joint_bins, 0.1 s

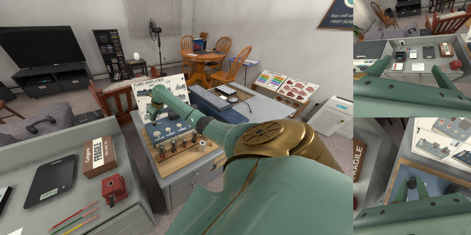R joints 47 35 -15 74 76 -107 26, 605 -407 125, 33 7 -94, 20 -98 -1, 23. L joints 14 83 57 120 -119 115 -42, 373 426 559, 82 -18 -55, -40 -86 -32, 110. Torso joints 319. Base. Head -50 40. Camera 128 -65 605, 49 -59 -64, -77 -64 0

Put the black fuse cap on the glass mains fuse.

128 127 127 127 127 129 127 46 128 128 128 128 128 128 128 255 128 128 128 128 128 128
